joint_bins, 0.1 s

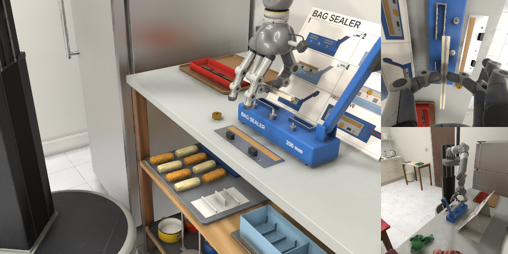R joints -5 74 -31 64 22 62 95, 736 -132 115, -1 0 -100, -79 -62 1, 8, tips 0 -18 157, 30 95 176, 0 14 159, -30 95 176. Torso joints 945. Base. Camera 666 -1195 547, -11 88 -46, 99 12 -1

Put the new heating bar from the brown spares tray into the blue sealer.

135 138 126 107 124 138 130 0 128 128 128 128 128 128 128 128 128 128 128 128 128 128 128 128
